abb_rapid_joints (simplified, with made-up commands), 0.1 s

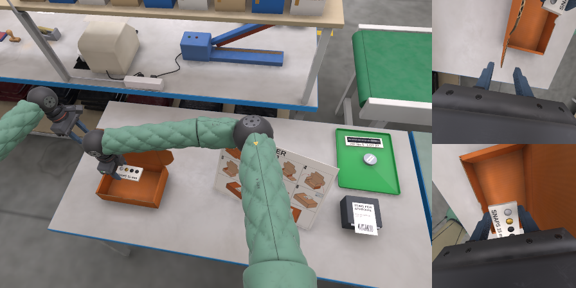R joints 77 13 -93 92 75 -85 11, 728 157 177, 3 -2 -100, 94 -35 3, 55. L joints 73 45 -76 84 90 -88 -73, 874 282 241, -10 -20 -97, -93 35 2, 41. Torso joints 802. Base. Camera 177 -178 1125, 53 -4 -85, -18 -98 -6
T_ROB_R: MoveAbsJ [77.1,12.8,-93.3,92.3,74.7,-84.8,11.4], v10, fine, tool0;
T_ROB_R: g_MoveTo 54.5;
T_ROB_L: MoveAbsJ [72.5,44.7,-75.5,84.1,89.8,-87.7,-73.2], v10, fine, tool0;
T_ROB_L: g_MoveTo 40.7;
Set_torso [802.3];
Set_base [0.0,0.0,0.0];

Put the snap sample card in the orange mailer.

T_ROB_R: MoveAbsJ [76.2,7.6,-93.6,85.1,74.1,-83.5,9.5], v400, fine, tool0;
T_ROB_R: g_MoveTo 47.9;
T_ROB_L: MoveAbsJ [72.6,44.7,-75.5,84.1,89.8,-87.7,-73.1], v10, fine, tool0;
